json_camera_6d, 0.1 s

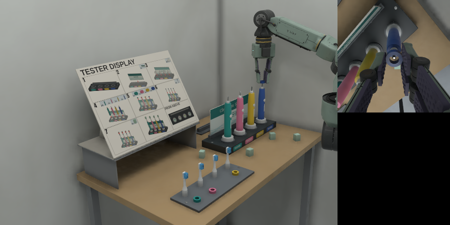R 395 -143 1539, 5 95 31, 100 -6 2, 20. Base. Camera 1442, -4 -95 -31
{"arm": {"position": [0.395, -0.143, 1.539], "rotation": [-0.041, -0.311, 0.950, 0.998, -0.058, 0.024], "gripper": 0.020}, "base": [0.000, 0.000, 0.000]}

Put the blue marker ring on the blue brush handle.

{"arm": {"position": [0.395, -0.133, 1.542], "rotation": [-0.040, -0.311, 0.950, 0.998, -0.058, 0.023], "gripper": 0.000}, "base": [0.000, 0.000, 0.000]}
